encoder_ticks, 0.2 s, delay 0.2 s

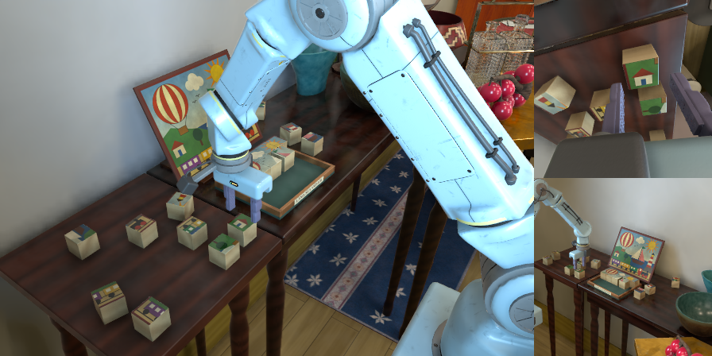R joints -18 36 -25 109 11 46 59, 541 -4 69, -1 0 -100, -100 3 1, 48. Torso joints 540. Base. Camera 104 514 595, 47 -68 -57, -82 -58 1
1845,2458,1761,3293,2169,2576,2716,48,540,0,0,2048

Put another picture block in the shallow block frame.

1849,2462,1766,3294,2175,2572,2713,48,540,0,0,2048
